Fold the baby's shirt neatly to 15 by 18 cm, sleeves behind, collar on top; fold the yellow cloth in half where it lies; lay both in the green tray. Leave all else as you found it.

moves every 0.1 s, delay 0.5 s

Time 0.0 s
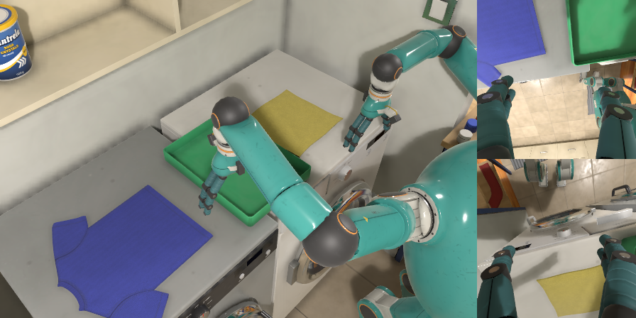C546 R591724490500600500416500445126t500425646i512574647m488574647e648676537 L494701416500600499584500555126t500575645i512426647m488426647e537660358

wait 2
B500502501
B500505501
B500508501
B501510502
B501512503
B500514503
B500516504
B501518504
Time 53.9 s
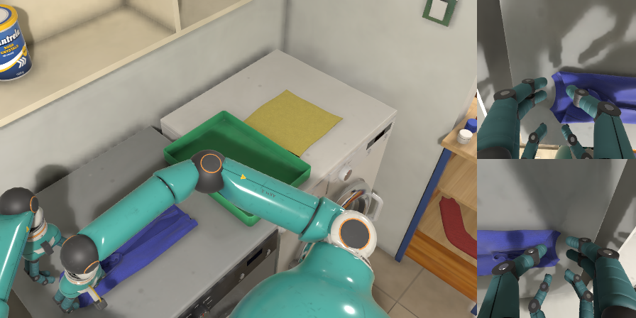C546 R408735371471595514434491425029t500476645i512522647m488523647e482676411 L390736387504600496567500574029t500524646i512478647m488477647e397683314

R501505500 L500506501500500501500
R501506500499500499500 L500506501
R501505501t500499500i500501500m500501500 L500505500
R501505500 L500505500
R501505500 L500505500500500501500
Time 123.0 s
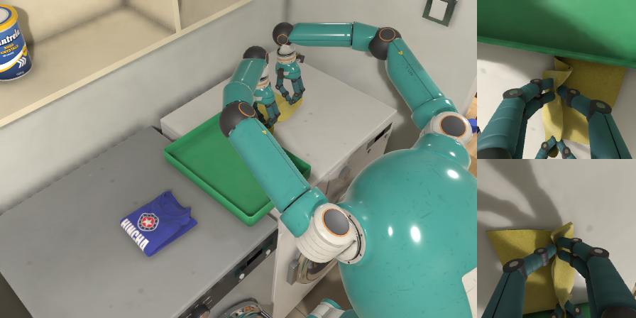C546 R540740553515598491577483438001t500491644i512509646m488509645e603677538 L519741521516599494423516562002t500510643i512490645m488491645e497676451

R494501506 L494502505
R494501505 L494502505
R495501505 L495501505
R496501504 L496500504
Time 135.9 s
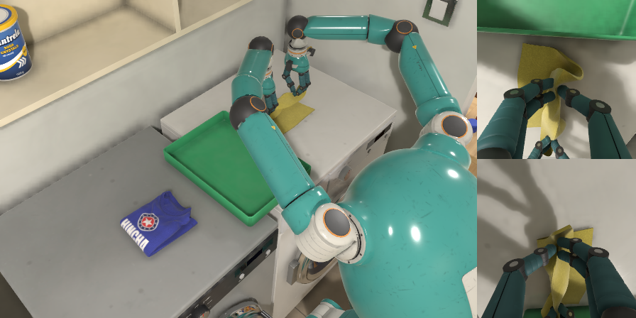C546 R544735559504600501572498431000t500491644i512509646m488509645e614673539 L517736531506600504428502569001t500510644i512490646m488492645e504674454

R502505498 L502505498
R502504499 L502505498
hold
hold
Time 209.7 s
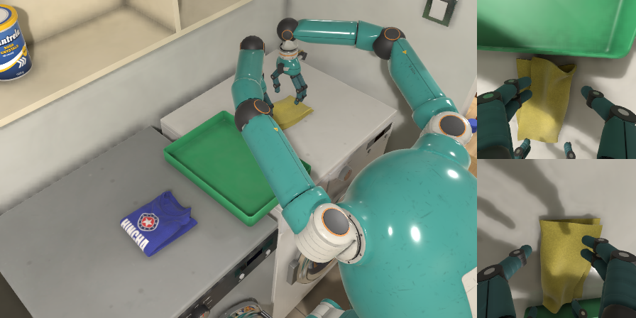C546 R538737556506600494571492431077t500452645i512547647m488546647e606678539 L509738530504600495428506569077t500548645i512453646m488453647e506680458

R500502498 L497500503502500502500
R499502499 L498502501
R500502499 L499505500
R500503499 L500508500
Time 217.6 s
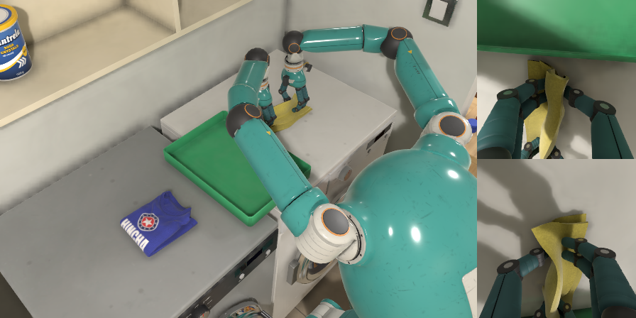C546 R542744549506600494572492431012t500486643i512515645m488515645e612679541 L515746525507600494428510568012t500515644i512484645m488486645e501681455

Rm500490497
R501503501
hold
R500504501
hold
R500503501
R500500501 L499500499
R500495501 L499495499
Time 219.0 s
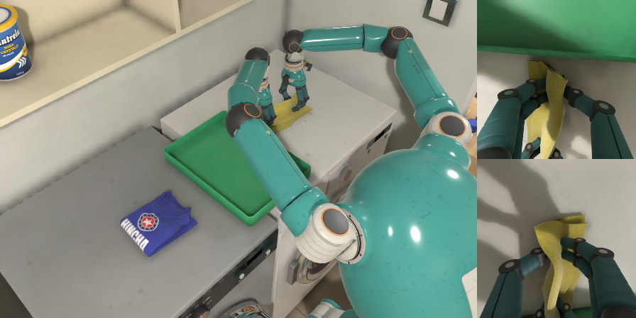C546 R542743549506600494572492431009t500487644i512513645m488514646e612679541 L515745525507600493428510569011t500514644i512484645m488487645e501680455

R501479499e501489496 L501479498500500501500t500489496
R501481499e502491496 L501481498501500501500
R501485500500499500500 L501484498i500511497
R500488500 L500487498m500507497
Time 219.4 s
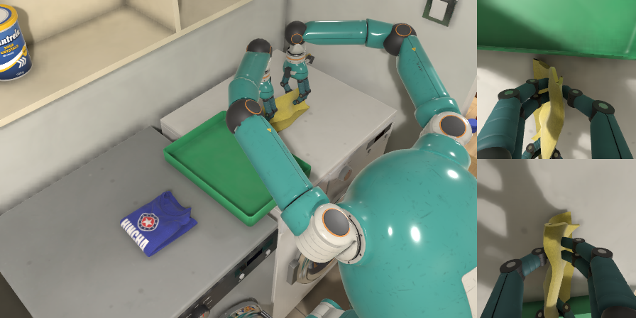C546 R543736549505600495572493431007t500488644i512513645m488512646e614676540 L515737525506600494428508569009t500513643i512485645m488488645e501675453

R500493500500500500500 L500493499m500508497
hold
Lt500488495
hold
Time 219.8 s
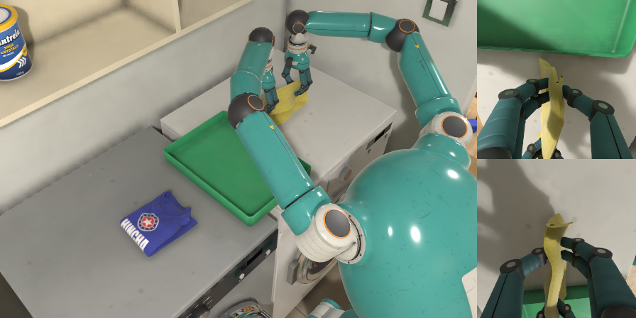C546 R543725548505600496572494430007t500488644i512512645m488512646e614671539 L516727524504600496428506569009t500513644i512485646m488488645e503671452

L499500500
hold
hold
hold
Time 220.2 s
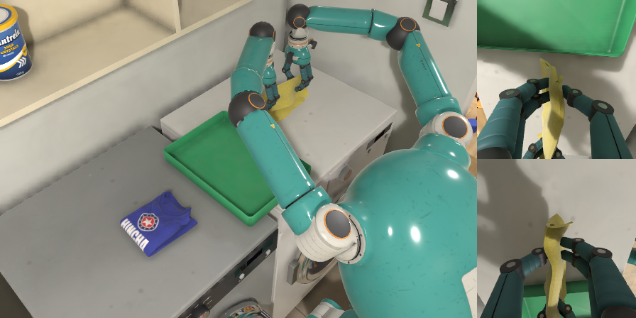C546 R543722548504600496572494431007t500488644i512512645m488512646e614670538 L516723523504600496428506569009t500513644i512485646m488489645e503669452

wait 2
R501495496 L501495496
R502489492 L501490492500501500500
R503485489500501500500 L501485489
R503484486 L502484486500501500500
R504488483500501500500 L503487482
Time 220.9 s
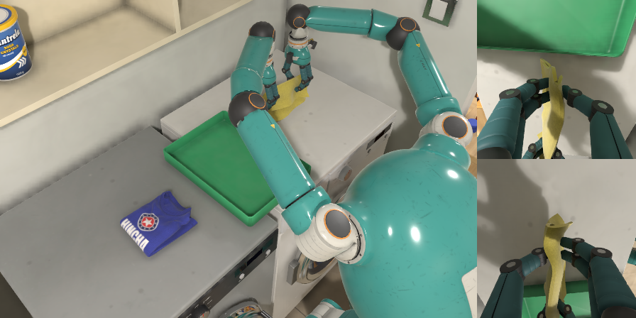C546 R543722548504600496572494431007t500488644i512512645m488512646e614670538 L516723524504600496428506569009t500513644i512485646m488488645e503669452

R505492480500502500500 L504491479499501499500
R505495476e506491497 L504495476499502499500
R505497473499502499500 L504498473499502500500
R506498470499502499500 L504499470499502500500
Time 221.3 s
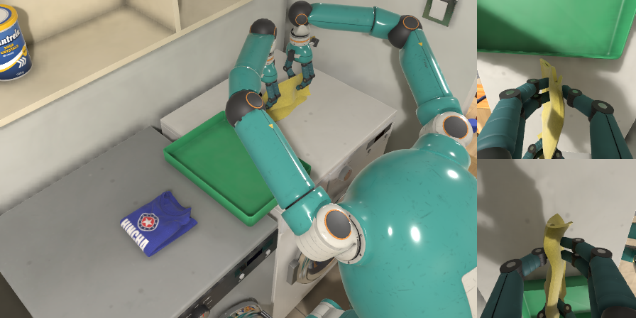C546 R544717544504600496571494430007t500488644i512512645m488512646e615668537 L516718520504600496429506570009t500513644i512485646m488489645e502666449

R506499469499502499500 L505499469499502499500
R506499468499502500500 L505499469499502499500
R507500468499503500500 L505499469499502499500i500512496e487493477
R507500471 L505500470499502499500e489493478
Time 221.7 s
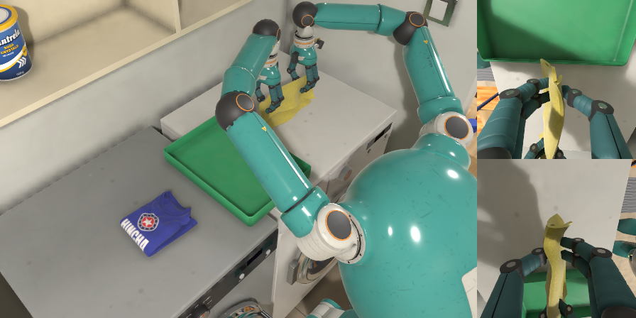C546 R546714536504600496570494429007t500488644i512512645m488512646e617665536 L518715512504600495430506571009t500513644i512485646m488489645e496662442

R505500473499502499500 L504500473e490495480
R504500477 L503500477499501499500e492497483
R504500482e500495497 L502500481
R503501489e501496498 L501500489
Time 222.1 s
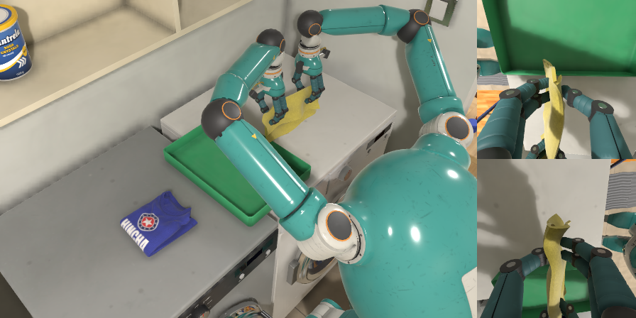C546 R548713521505600495568493427007t500488644i512512645m488512646e619663536 L521714497504600494433507574009t500513644i512485646m488489645e489659432

L501500497
hold
L499501501500501500500
R500500501 L499500500
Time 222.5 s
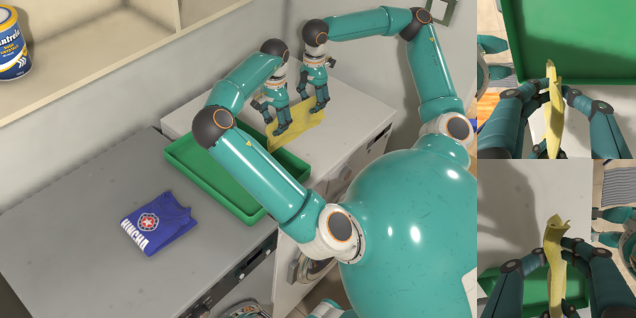C546 R550713511505600494566492425007t500488644i512512645m488512646e619660535 L522714487505600494434508575009t500513644i512485646m488489645e485656423

hold
hold
hold
hold
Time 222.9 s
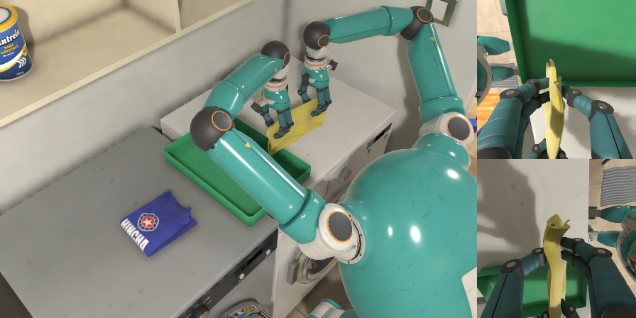C546 R551713508505600494566492425007t500488644i512512645m488512646e619659534 L523714484505600493434509575009t500513644i512485646m488488645e484656421

hold
B499503501
B498510504
B497517507
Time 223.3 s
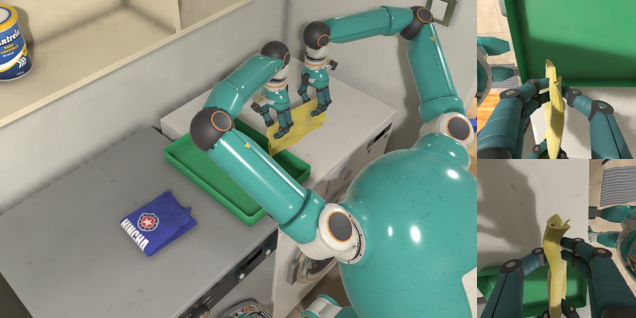C546 R551713508505600494566492425007t500488644i512512645m488512646e619659534 L523714484505600493435508575009t500513644i512485646m488489645e484656421

B495523509
B494528510
B493531512
B493532513
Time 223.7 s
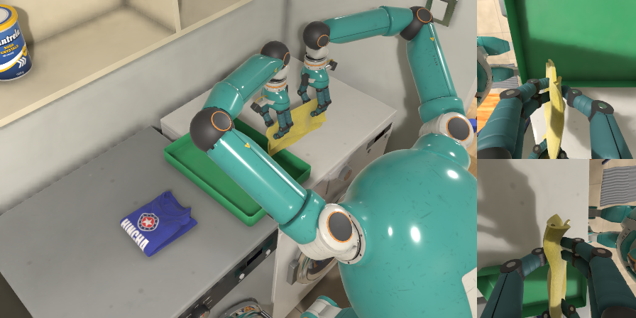C546 R551713507505600494566492425007t500488644i512512645m488512646e618659534 L522714483505600493435509575009t500513644i512485646m488489645e484656421

B493532512
B494530511
B495526510
B496521508
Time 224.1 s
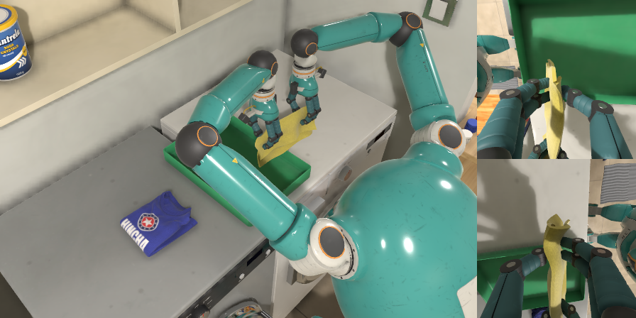C546 R541713497505600494568492427007t500488644i512512645m488512646e609659526 L514714472505600493433508573009t500513644i512485646m488488645e478656410

B497514506
B498507503
hold
hold
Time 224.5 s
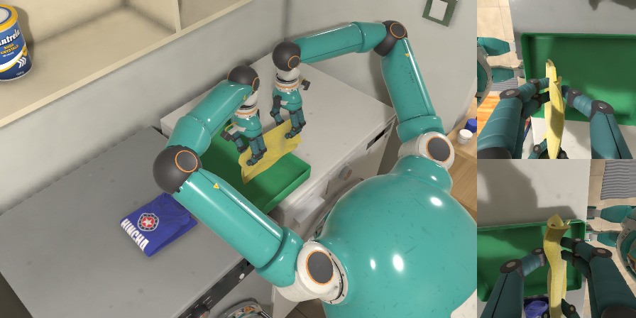C546 R529713482506600494571492430007t500488644i512512645m488512646e596659515 L503714457506600494430508571009t500513644i512485646m488488645e470656394

hold
hold
hold
hold
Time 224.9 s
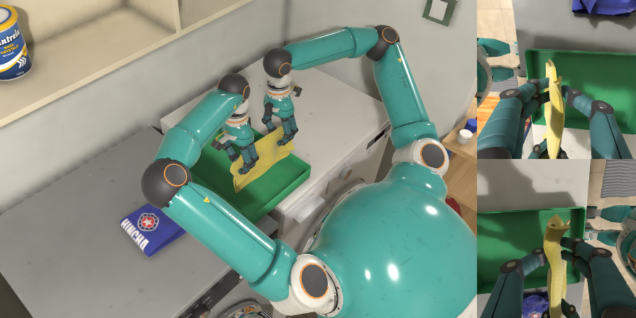C546 R525713477506600495572492431007t500488644i512512645m488512646e590659509 L498714451506600494429508570009t500513644i512485646m488488645e466656385

R501500500 L501500500
R503502497 L503502497
R505504495 L504504494
R506506493 L506506493
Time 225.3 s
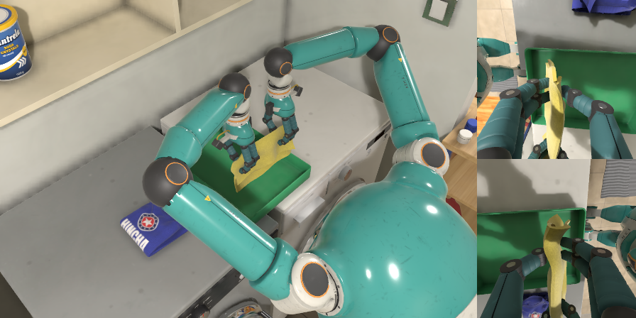C546 R525713477506600494572492431007t500488644i512512645m488512646e590659509 L499714451506600494429509570009t500513644i512485646m488488645e466656386

R507507493 L507508492
R508508493499500499500 L507509492
R507509492 L507509492499500499500
R507510492 L506510492
R506510493 L506511492
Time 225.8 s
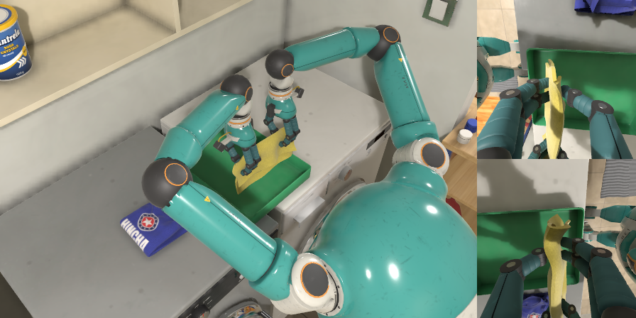C546 R526714476506600494572492431007t500488644i512512645m488512646e591659509 L500715450506600494429508570009t500513644i512485646m488488645e465656385

R505511495 L505512494
R504512496499500499500 L504513495
R503513498e500502501 L503513497499499499500
R501513499499500499500 L501513499
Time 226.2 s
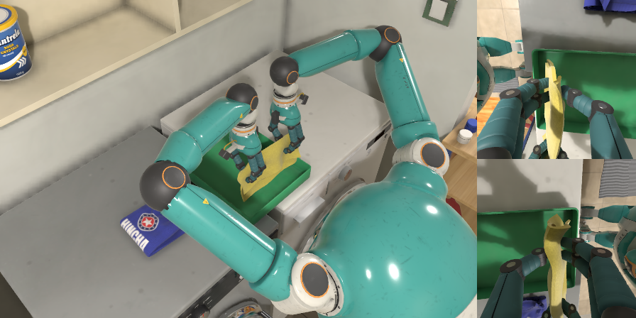C546 R529717472507600494572491431007t500488644i512512645m488512646e592660510 L503718446506600493429509570009t500513644i512485646m488488645e465656384

R498512502498500499500 L498513502499500499500
R496513504498500498500 L495513504498500498500
R494513507498500498500 L493513506498500498500
R492512508498500498500 L493513507498500498500
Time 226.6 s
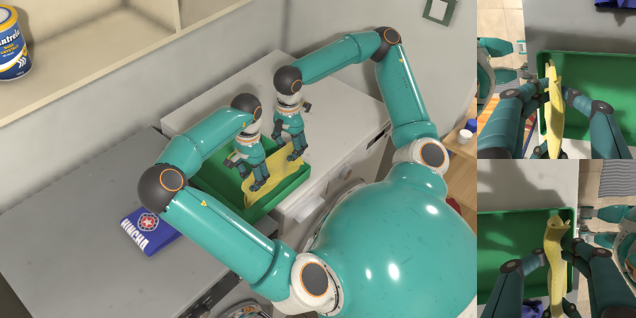C546 R531722470507600493572490431007t500488644i512512645m488512646e592662511 L506723443507600493429509570009t500513644i512485646m488488645e463657383

R493511508 L493511507
R493509508 L493509507499500499500
R493508507 L493508507
R493507507 L493507507e500502503
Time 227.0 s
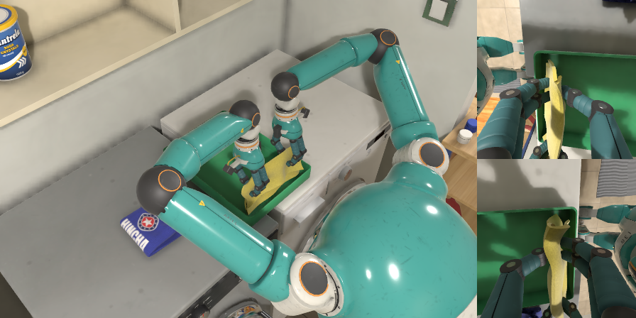C546 R531727470509599491571487431007t500488644i512512645m488512646e591664512 L505728444509599491429512569009t500513644i512485646m488488645e462660385

R494506507 L494506506
R494505507499500500500 L494504506
R495504506 L495504505
R496502505 L495503504
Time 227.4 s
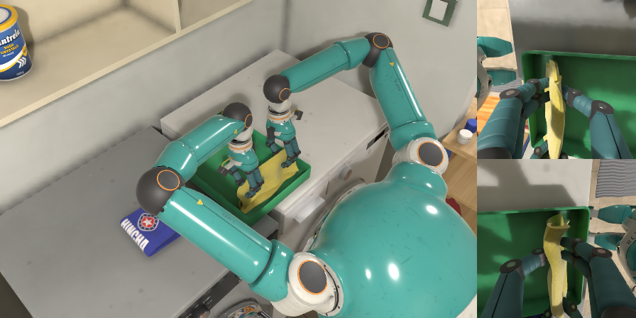C546 R528731473511599490571485431007t500488644i512512645m488512646e588667512 L503733446511599489429515569009t500513644i512485646m488488645e461664387

hold
hold
R500500500 L500500500
hold
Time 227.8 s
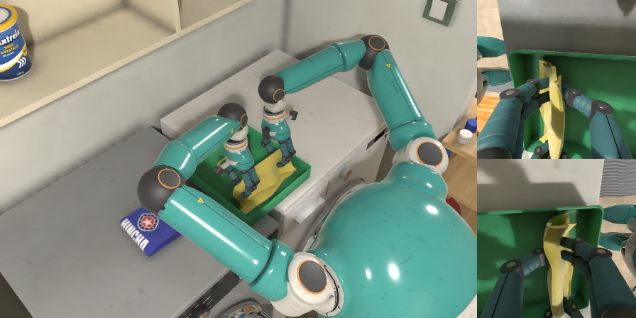C546 R525734476511599489571484431007t500488644i512512645m488512646e586669513 L500736449511599489429515569009t500513644i512485646m488488645e461665389

hold
R501500499e500496498 L502500499
R503500498500500499500 L503500497499500499500
R504500497499500499500 L504500496
R504500496499501499500 L504501495499500499500
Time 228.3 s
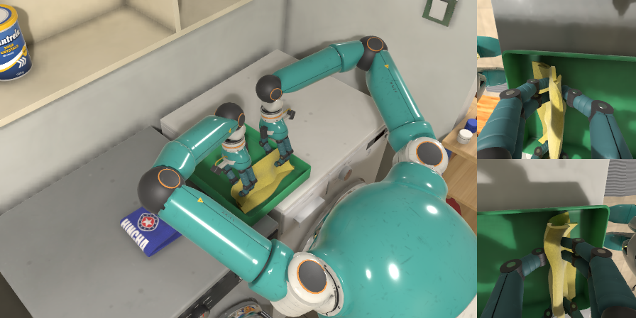C546 R524735477511599489571484432007t500488644i512512645m488512646e585670513 L499736450511599489429515569009t500513644i512485646m488488645e461666389

R505500496499501499500 L505500495499500499500
R505500495499500499500 L505500495499500498500
R505500495499500498500 L505500494499500498500
R505500496499500498500 L505501494498499499500
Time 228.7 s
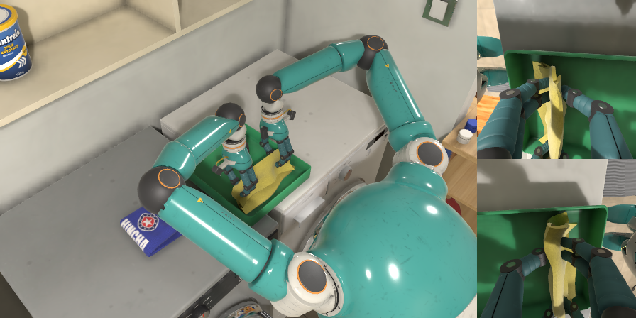C546 R524735477512599489571484432007t500488644i512512645m488512646e585669512 L499736449512599488429517569009t500513644i512485646m488488645e461666389

R505500496499500499500 L505501494499499499500
R505501496 L505501495499500499500
R504502496 L505502495
R503502497 L504503495
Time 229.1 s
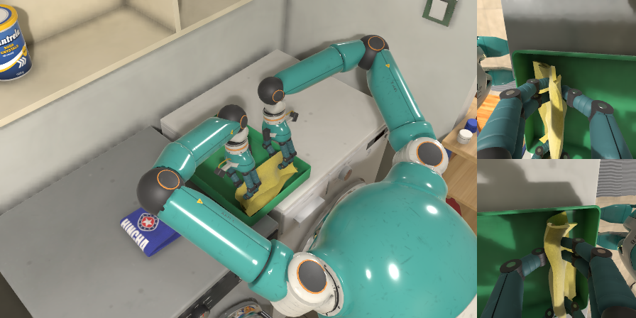C546 R526735475513598487570481431007t500489643i512512645m488512646e586669513 L502736447514598487430519569009t500513644i512485646m488488645e461666389

R503502498 L503502496
R503502498 L502502497
hold
hold
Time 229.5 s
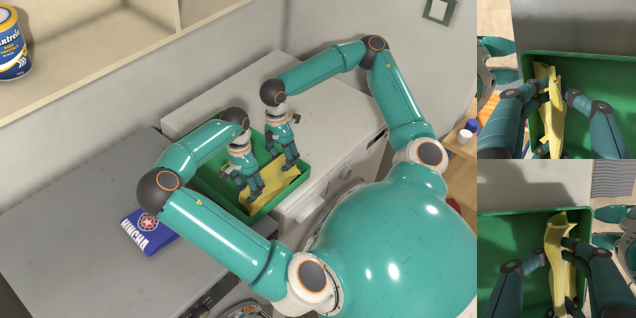C546 R528735473515598486570480431007t500489643i512512645m488512646e586669513 L504737445515598485430521568009t500512644i512485646m488488645e461666388

L500500500
hold
hold
R500502500500500501500 L500501500501500501500
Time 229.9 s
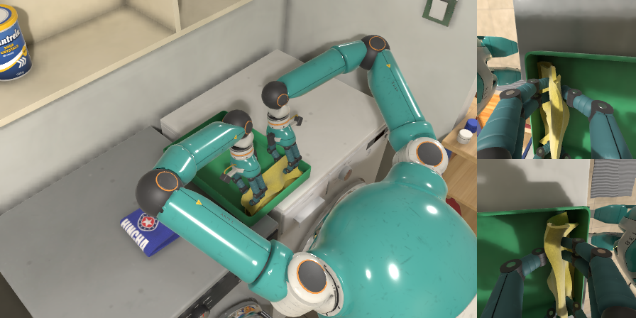C546 R530736471515598486570480431007t500489643i512512645m488512646e587669513 L506738443515598485430521568009t500512644i512485646m488488645e460666388

R500503500501500502500 L500503500503500502500
R500504501502500503500 L500504500503500503500
R499505500503499503500t500509496i500492497m500491497 L499504500503500503500t500490496i500511496m500508497
R499505501503500503500t500507498i500494498m500493498 L499505501504500503500t500491497i500510497m500506498
R499505501503500504500t500506498i500495498m500494498 L498505501504500504500t500492497i500509497
R499505502503500504500t500504499i500497499m500496499 L498504501503500503500t500495498i500507498m500503499
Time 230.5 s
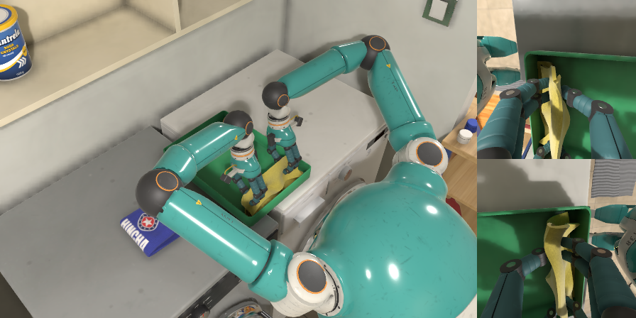C546 R530737472514598487570481431007t500489643i512512645m488512646e587669513 L506738443514598486430519568009t500512644i512485646m488488645e460666388

R499504502503500503500t500498500i500502500m500502499 L498504502502500503500t500502500i500500499m500497500
R498504502503500502500t500493501i500506501m500506500e501496499 L498504502502500503500t500506501i500497500m500493501
R498503503502500502500t500493501 L498503502503500502500t500506501i500496500m500493501
R498503502502500502500t500490501i500509501m500508501 L497503502503500502500t500508500i500493500m500492501
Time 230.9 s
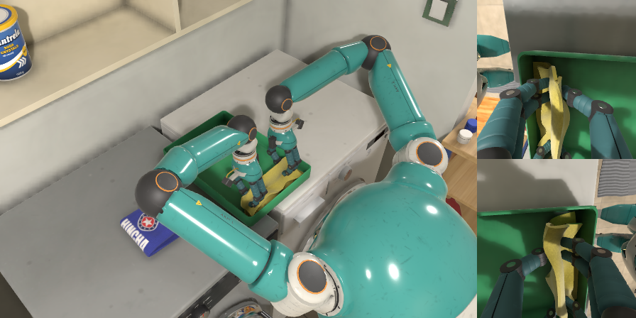C546 R529739472509599491571487431008t500488644i512512645m488513646e588669513 L505740444509599492429512569009t500513644i512485646m488488645e460665387

R498503502502500502500t500494500i500505500m500505500 L498503502502500502500t500506500i500493500e502496500
R498503502502500502500t500495500i500505500m500505500 L498502503501500502500t500505500i500494500m500494500
R498503502502500502500t500497500i500504500m500504500 L498502503502500502500t500504500m500495500
R498502502t500496500i500505500m500504500 L498502502t500503500i500496500m500494500
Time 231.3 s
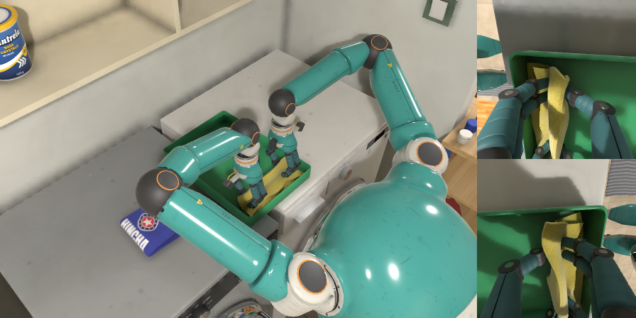C546 R528740473505600495572493431016t500483645i512516646m488516646e588669513 L504742445505600495428507569016t500518645i512483646m488485646e461665387

R498502502501500501500t500496500i500505500m500504500 L498502502t500504500i500496500m500493500
R498502502t500496500i500506500m500506500 L498502503501500501500i500495500m500492500
R498502502t500496500i500506500m500506500 L498502502t500504500i500494501m500491501
R498501502t500496500i500508500m500507500 L498501502t500504500i500494501m500491501
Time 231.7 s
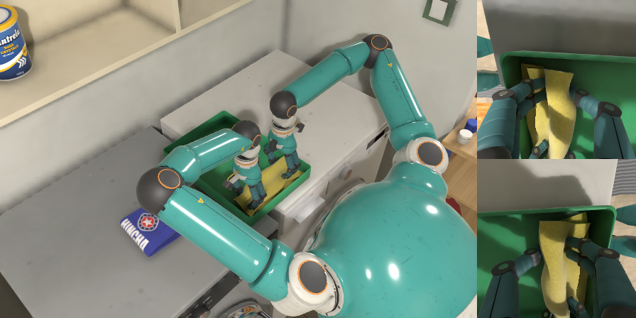C546 R527742474502600498572497430030t500476645i512523646m488523646e588668513 L503743446502600498428502570031t500525645i512476646m488478646e461664387

R498501502m500506500 L498501502i500495500m500492501
Ri500506501m500505500 Li500496500
L500502500
hold
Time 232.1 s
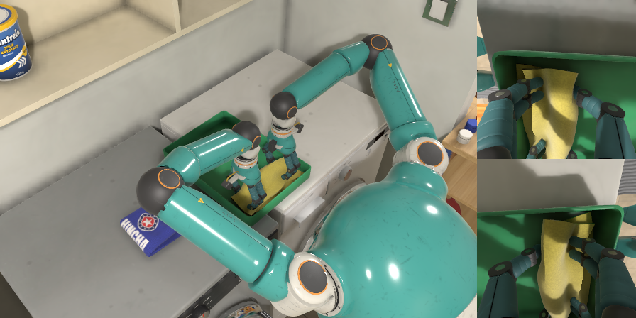C546 R526742475501600499572499430039t500472645i512527646m488527646e588669513 L502743447500600500428500570039t500529645i512472646m488472646e461664387

Rt500503499i500499500m500499500 Lt500497499i500501500m500500501
R500501500t500506499i500496500m500495500 Lt500493499i500505500m500504500
Rt500508499i500494500m500494500 Lt500492498i500506499m500506499
R499501501501500501500t500503500i500496500m500496500 L499502501t500497500i500504500m500504500
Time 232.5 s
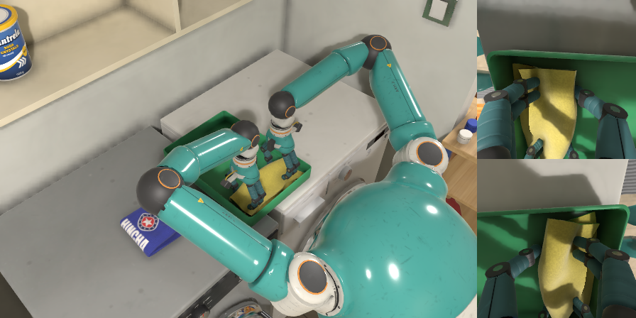C546 R526742475501600499572499430048t500468645i512533646m488533646e588669513 L501743448500600500428500570048t500532645i512467646m488467646e461664387

R498501502t500495500i500501500m500501500 L497501502t500505500i500499500m500499500
R497501503t500489501i500506500m500506500 L497501502t500511502i500494501m500494501
R497501503t500493501i500503500m500503500 L497501503501500501500t500507501i500496501m500496501
R497501503t500491500i500508500m500508500 L497501503t500509501i500491501m500491501
R498501503t500495500i500506500 L497502502t500504500i500494500m500494500
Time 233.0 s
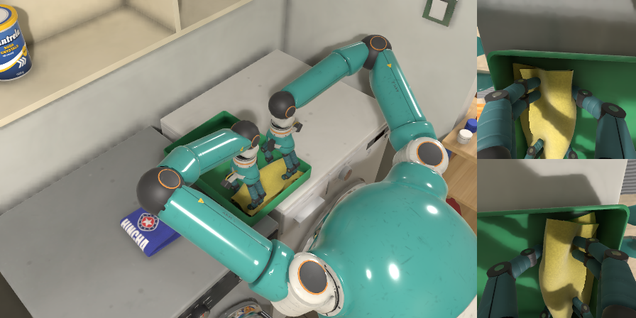C546 R526742475501600499572499430042t500473645i512532646m488531646e588669513 L502743447500600500428500570041t500527644i512469646m488469646e461664387

R498501503501500501500t500493500i500509500m500510500 L497502502t500507500i500490500m500490500
R498501502t500496500 L498502502t500504500m500492500
R498500502t500494500i500510500m500510500 L498502502t500506500i500489500m500489500
R498501502m500508500 L498502502m500491500
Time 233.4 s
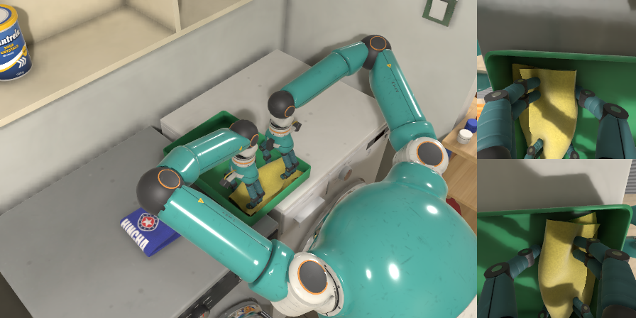C546 R525742476500600500572500430051t500466645i512534646m488534646e588669513 L501743448500600501428500570050t500534646i512466647m488467646e461664388

R498501501501500501500t500495500i500510500m500509500 L498502501501500501500t500506500i500490499m500490500
R498500501t500495500i500508500m500508500 L498502501t500505500i500492499m500491500
R498500502t500495500i500508500m500508500 L498501501t500505500i500492499m500491500
R498501502t500495500i500507500m500507500 L498502502t500506500i500492500m500491500
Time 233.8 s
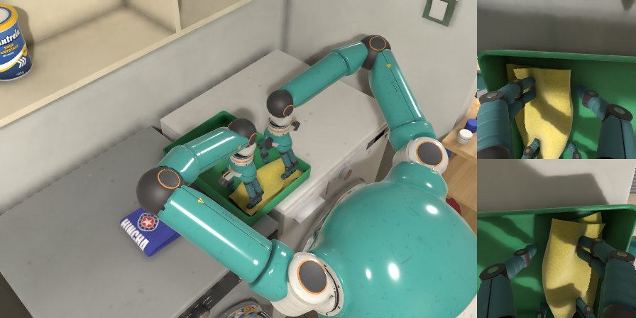C546 R524742477499600500572501430066t500459645i512541646m488542646e588669513 L499743450500600501428499570065t500541646i512459647m488459646e461665388

R498501502t500496500i500506500m500505500 L498502502
R498501502501500501500t500495500i500506500m500506500 Lt500505500i500495500m500493499
R498501502t500496500i500504500m500504500 L498502501m500496500
R498501502i500502500m500502500 L498502502501500501500i500499500
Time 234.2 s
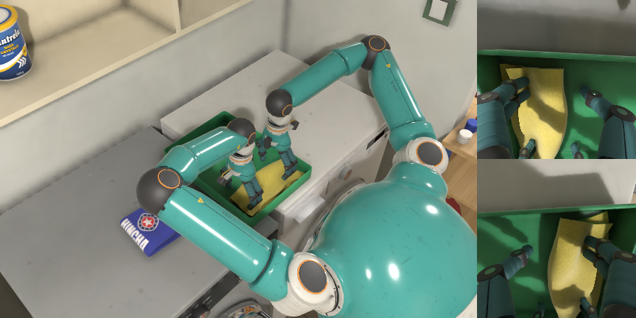C546 R523742478499600501572502430081t500453645i512551646m488551646e587669513 L498743450499600501428498570080t500547646i512449646m488450646e461665388

Ri500499500m500499500 Li500501501m500499500
Ri500498501m500497501 Li500504501m500502500
Ri500496501m500496501 Lt500501500i500505501m500503500
Ri500495501m500495501 Li500506501m500504501
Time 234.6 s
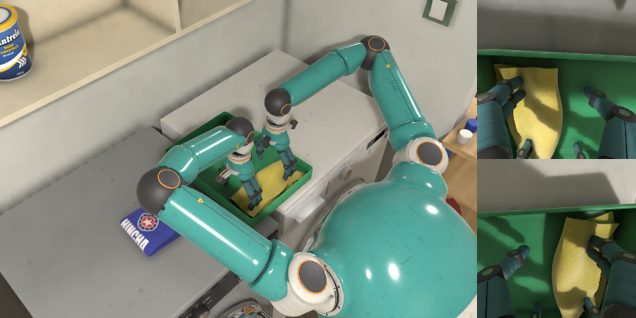C546 R522742479499600501572502430092t500449645i512557646m488557646e587670513 L498743451499600501428498570092t500552646i512442646m488443646e461665388

Ri500494501m500494501 Li500507501m500504501
Ri500494501 Li500507501m500505501
Rm500495500 Li500507501m500505501
Ri500495500m500495500 Li500506500m500505500
Li500506500
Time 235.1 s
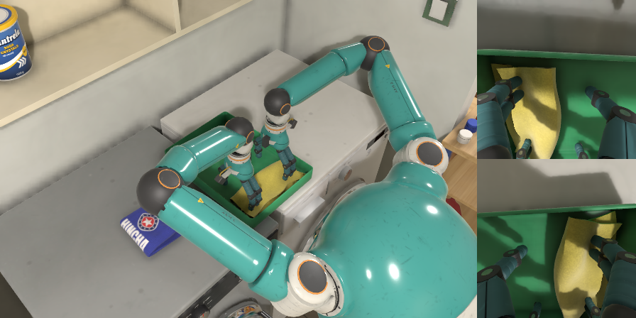C546 R521742479498600502572502430097t500445645i512560646m488559646e587670513 L497743452499600502428498570097t500555646i512440646m488441646e461665388

Ri500496500
Lm500502501
Lm500502501
Li500502501
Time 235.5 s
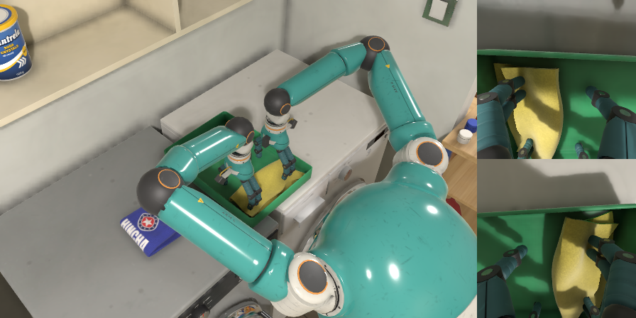C546 R522742479499600501572502430094t500445645i512556647m488556647e587670513 L497743452499600502428498570094t500555646i512444647m488444646e461665388

R499500501i500498501 L499500501
R499497501 L499497501500500501500
R498493501500500500500i500499501m500499500 L499495501499500500500i500501501
R498490501499500500500 L499492501m500501500
R499489500t500502500m500499500 L499489500t500498500i500501500m500501500
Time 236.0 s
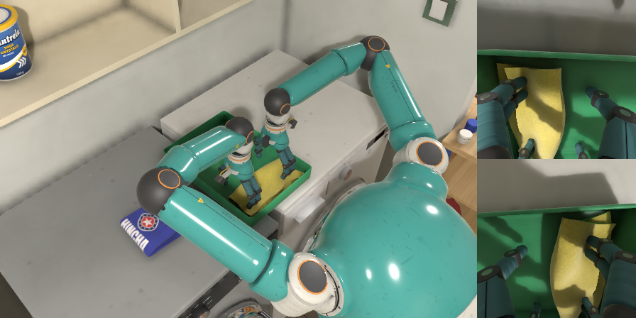C546 R522742479498600502572502430091t500445645i512553646m488553647e587670513 L497743452499600502428498570091t500555646i512448646m488447646e461665388

R500488501t500506501i500496500m500496501e503492497 L499487500500500500500t500493500i500504499m500504500
R501487501500500499500t500505500i500497499m500496500 L498487501t500495500i500503499
R502487502t500504500i500497499 L497487500t500499500i500499500m500501500
R503488503i500496500m500496500 L497488500t500495500i500502500m500504500
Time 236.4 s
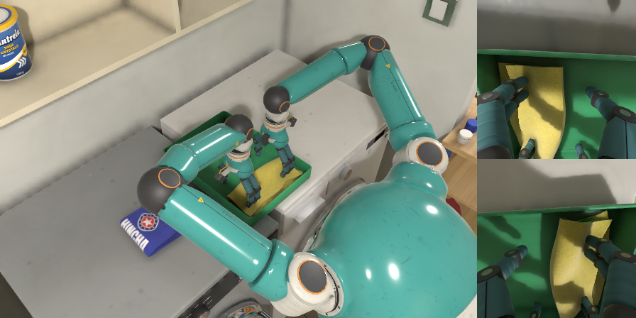C546 R521740480499600501572502430090t500445645i512552647m488552647e587669513 L497742452499600501428499570090t500555646i512449647m488448647e461665388

R504489503t500502500i500496500 L496489500t500497500i500504500
R503490503t500502500i500495500m500495500 L496490500m500504500
R503491502t500503500 L496491499t500498500i500504500m500504500
R503494502t500503500 L497494499t500498500i500503500
